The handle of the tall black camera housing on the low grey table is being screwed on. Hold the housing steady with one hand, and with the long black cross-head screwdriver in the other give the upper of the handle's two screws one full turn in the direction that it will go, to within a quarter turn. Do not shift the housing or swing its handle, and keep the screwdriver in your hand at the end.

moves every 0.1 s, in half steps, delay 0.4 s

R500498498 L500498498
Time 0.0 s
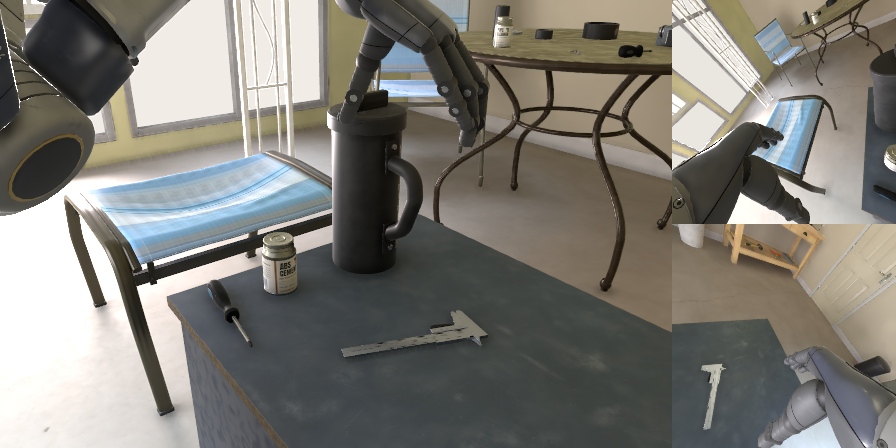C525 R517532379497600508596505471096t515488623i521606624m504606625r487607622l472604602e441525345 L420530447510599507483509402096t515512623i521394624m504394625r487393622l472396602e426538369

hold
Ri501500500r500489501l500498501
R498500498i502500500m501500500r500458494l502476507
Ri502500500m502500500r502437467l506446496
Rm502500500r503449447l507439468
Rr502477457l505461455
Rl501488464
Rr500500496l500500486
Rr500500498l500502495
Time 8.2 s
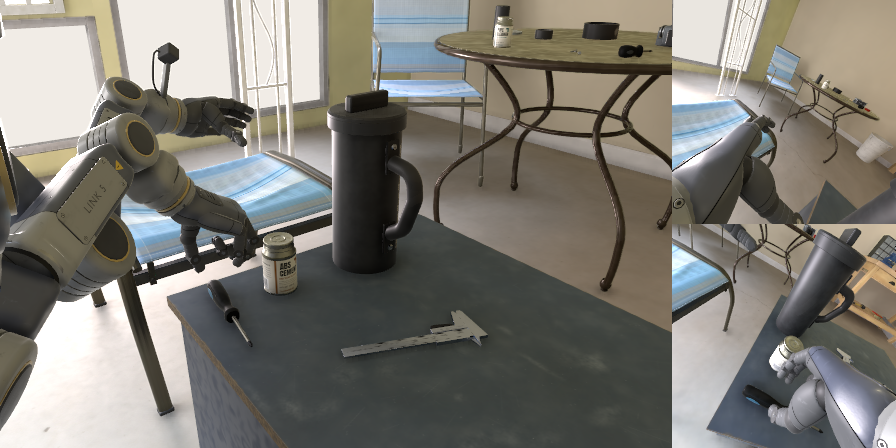C525 R456598427492598515587500549039t515520624i524574625m506574625r490540566l478539560e427571331 L462567492589545509507506400096t515537606i521370607m504370608r487369605l470378586e426575390

hold
hold
hold
hold
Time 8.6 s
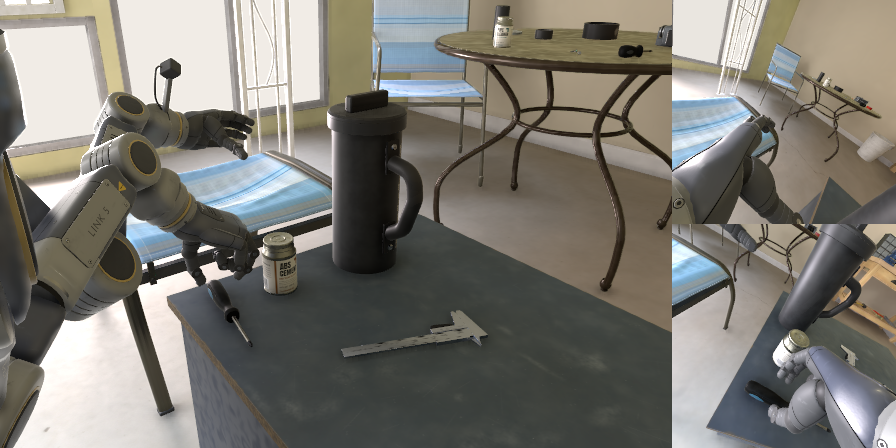C525 R456602427492598515587500549039t515520624i524574625m506574625r490540566l478539560e426577332 L462571492589545509507506400096t515537606i521370607m504370608r487369605l470378586e426581391

Le481512504
Le461522506
R500498498 L498498498e455524507
Le455520507
Le455518509
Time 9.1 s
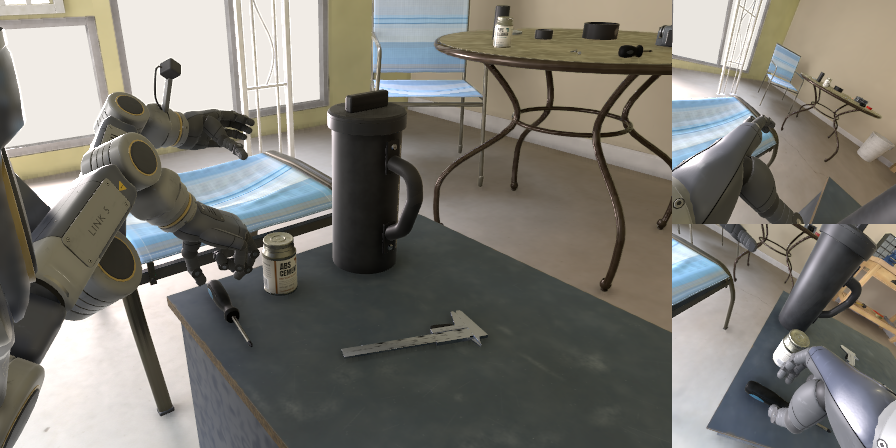C525 R456602427492598515587500549039t515520624i524574625m506574625r490540566l478539560e427577332 L462571492589545509507506400096t515537606i521370607m504370608r487369605l470378586e426581390

Le457516509
R500500498 Le459514509
Le461510510
Le463508510
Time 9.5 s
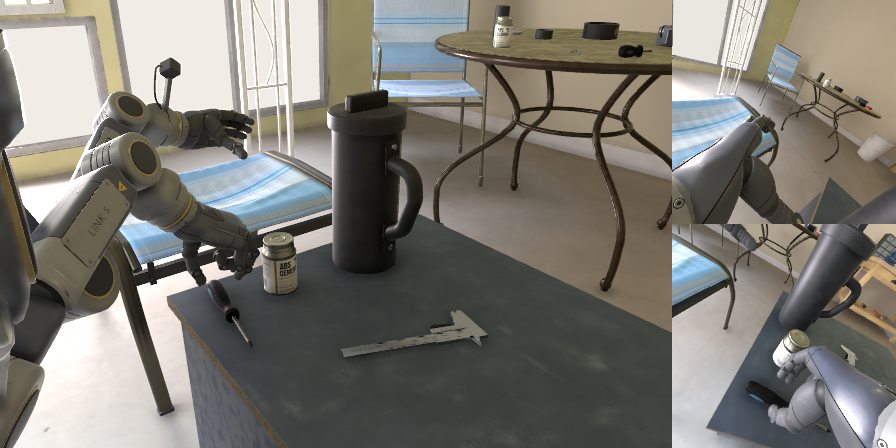C525 R456602427492598515587500549039t515520624i524574625m506574625r490540566l478539560e427577332 L462571492589546509507506400096t515537606i521370607m504370608r487369605l470378586e417586392

Le463506510
Le465506510
hold
hold
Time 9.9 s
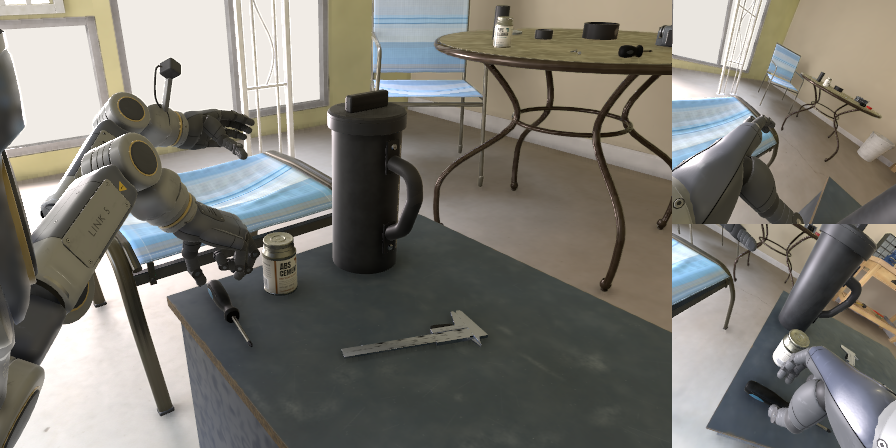C525 R456602427492598515587500549039t515520624i524574625m506574625r490540566l478539560e427577332 L462571492589545509507506400096t515537606i521370607m504370608r487369605l470378586e408589394

L500498498
hold
hold
R500504500
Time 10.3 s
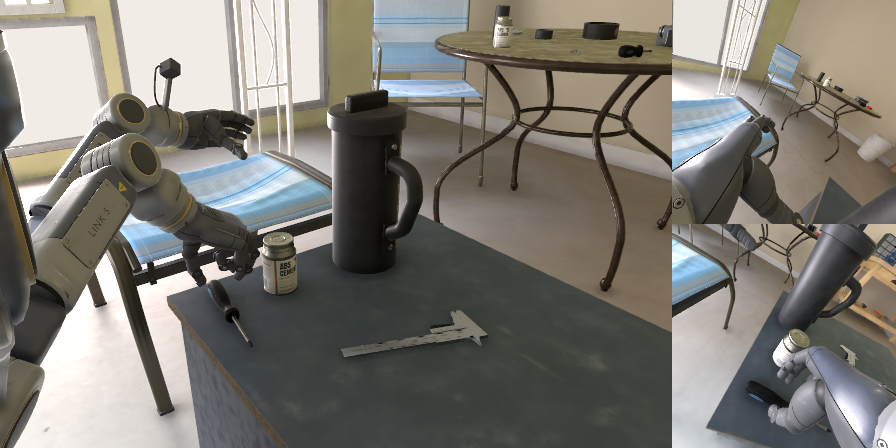C525 R456603427492598515587500549039t515520624i524574625m506574625r490540566l478539560e427577332 L462571492589545509507506400096t515537606i521370607m504370608r487369605l470378586e401590396

R500512500
R500520500
R500526502
R500526500
R500524498
R500522498
